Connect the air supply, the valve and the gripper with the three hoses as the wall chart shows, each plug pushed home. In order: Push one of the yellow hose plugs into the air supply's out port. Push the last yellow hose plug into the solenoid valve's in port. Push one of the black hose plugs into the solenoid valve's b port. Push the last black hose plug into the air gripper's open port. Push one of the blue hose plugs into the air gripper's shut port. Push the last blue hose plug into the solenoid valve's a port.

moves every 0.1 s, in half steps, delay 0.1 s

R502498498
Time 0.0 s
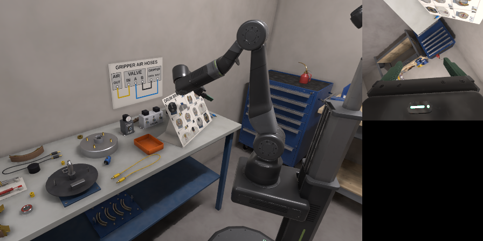C527 R537598536564554555463459583110e563517461

R502494498
R502484498e500484500
R500476500e498474502
R500480500e498478502
hold
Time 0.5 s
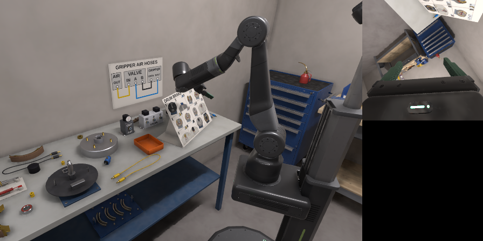C527 R537595536564554555463459583110e563514461

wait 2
R502498498
hold
B502500500
B509502500
B520505500
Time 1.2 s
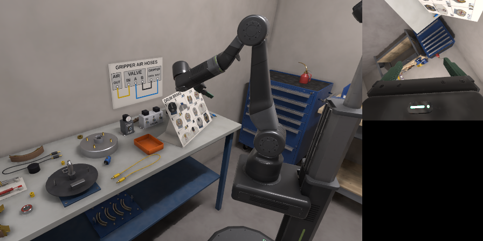C527 R537594536564554555463459583110e562513461

B531508500
B542510501
B550512501
B557514501
B561515500
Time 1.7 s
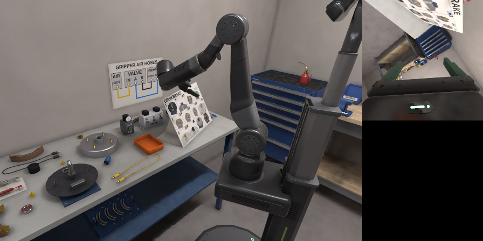C527 R515594538564554555463459583110e544513463

B563515501
B563515501
B560514501
B555513500
B548512500
